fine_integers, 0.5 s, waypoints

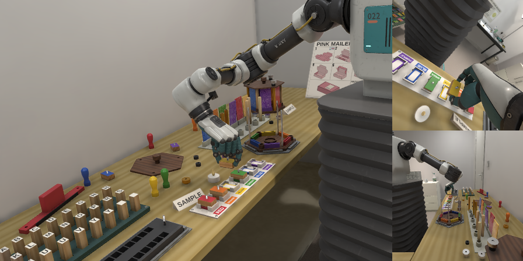R 296 -327 94, 0 0 -100, -26 97 0, 24, tips 15 20 124, 15 73 125, 6 45 63, -10 43 56, -22 42 51. Base. Camera 1014 450 546, -59 -74 -32, -76 64 -10
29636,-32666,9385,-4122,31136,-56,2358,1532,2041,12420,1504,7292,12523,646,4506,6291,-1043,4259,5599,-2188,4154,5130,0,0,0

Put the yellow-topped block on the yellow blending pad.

29628,-32557,5119,-4113,31139,-37,849,1706,4044,11986,1749,5306,12020,646,4508,6283,-1064,4285,5561,-2114,4065,5215,4,0,4
